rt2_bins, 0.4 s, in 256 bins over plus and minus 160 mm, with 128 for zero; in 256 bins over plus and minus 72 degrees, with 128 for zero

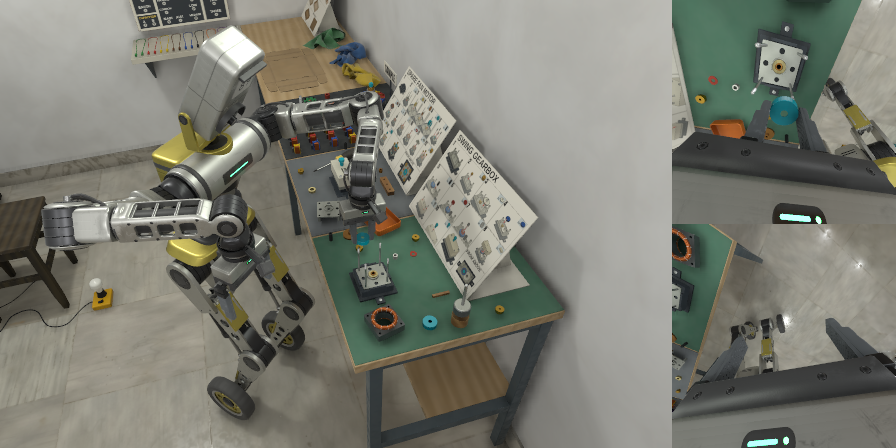R 380 -309 293, 0 0 -100, 0 -100 0, 110. L 443 67 159, -1 0 -100, -70 -71 1, 36. Base. Camera 890 -757 1055, -40 62 -67, 86 50 -5

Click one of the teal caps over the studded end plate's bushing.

0 128 128 128 128 128 128 0 153 119 93 128 128 128 254 128 128 128
